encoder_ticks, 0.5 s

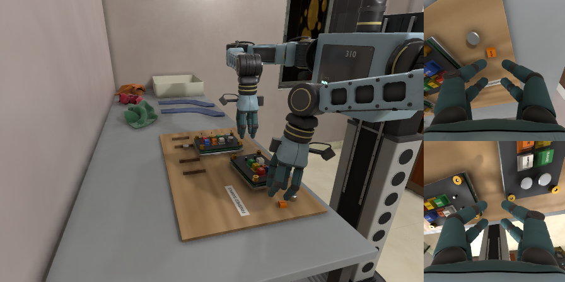R joints 88 42 -92 122 -91 88 2, 368 -98 98, -2 1 -100, -20 -98 -1, 22, tips 18 -19 131, 19 19 132, -19 19 131, -19 -19 131. L joints 105 61 -117 129 -102 68 139, 405 190 65, 17 -7 -98, 36 93 0, 24, tips 18 20 131, 19 -20 131, -19 -19 131, -19 20 131. Torso joints 649. Base. Camera 693 629 403, -25 -89 -39, -96 27 0
3051,2522,1006,3441,1007,3046,2075,22,18,-19,131,19,19,132,-19,19,131,-19,-19,131,3238,2742,721,3519,889,2817,3625,24,18,20,131,19,-20,131,-19,-19,131,-19,20,131,649,0,0,2048

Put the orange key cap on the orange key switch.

3043,2784,1009,3497,989,3047,1869,23,18,-19,131,19,19,132,-19,19,131,-19,-19,131,3199,2721,708,3519,813,2798,3765,24,18,20,132,19,-20,131,-19,-19,131,-19,20,131,649,0,0,2048
